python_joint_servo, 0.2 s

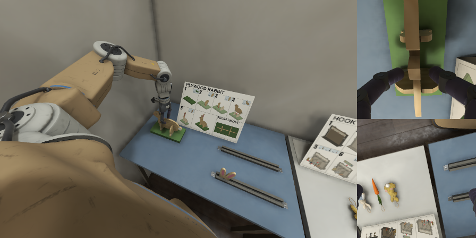R joints -30 146 27 97 -64 43 47, 392 -389 370, 0 0 -100, 0 100 0, 126, tips 0 -74 146, 0 74 147. L joints 98 47 -124 76 -63 12 -43, 422 440 120, -1 -1 -100, 96 29 -1, 29, tips 0 23 146, 0 -23 147. Torso joints 546. Base. Head 40 46. Camera 81 53 656, 53 45 -72, 64 -76 0
right.servo_j([-0.519, 2.555, 0.476, 1.693, -1.118, 0.753, 0.812])
right.gripper.move(0.126)
right.move_thumb(0.000, -0.074, 0.146)
right.move_index(0.000, 0.074, 0.147)
left.servo_j([1.704, 0.825, -2.163, 1.323, -1.101, 0.210, -0.759])
left.gripper.move(0.029)
left.move_thumb(0.000, 0.023, 0.146)
left.move_index(0.000, -0.023, 0.147)
torso.move(0.546)
base.move(0.000, 0.000, 0.000)
head.move(0.701, 0.800)

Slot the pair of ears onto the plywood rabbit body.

right.servo_j([-0.519, 2.555, 0.476, 1.694, -1.118, 0.752, 0.812])
left.servo_j([1.809, 0.850, -2.144, 1.378, -1.202, 0.233, -0.754])
left.gripper.move(0.030)
left.move_index(0.000, -0.024, 0.146)
head.move(0.698, 0.801)
